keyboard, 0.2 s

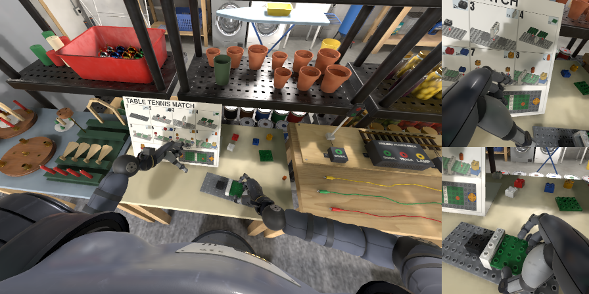R 70 667 237, -56 81 19, 26 -4 96, 37, tips 20 11 111, 16 81 111, 6 46 63, -10 43 56, -22 42 51. L -140 563 335, 74 67 0, 0 0 -100, 72, tips 15 12 123, 15 -106 124, 6 -44 74, -10 -40 66, -21 -39 60. Camera 1456, 0 83 56, 100 0 0

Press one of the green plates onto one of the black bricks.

R> r4 k1 x15 thumb 0 -3 0 index 0 2 1 L> x3 thumb 0 -4 1 index 0 1 1
